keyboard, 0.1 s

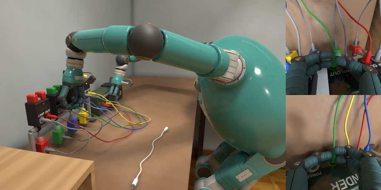R -156 379 1124, -20 93 -29, -15 -33 -93, 3, tips 0 -11 129, 12 8 129, -12 9 131. L -257 276 749, -14 98 -15, -34 -19 -92, 3, tips 0 11 129, 12 -8 130, -12 -9 131. Base. Camera 414, 0 29 96, 100 0 0

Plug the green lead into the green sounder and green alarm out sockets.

R> a3 x3 L> a3 f1 w1 x3
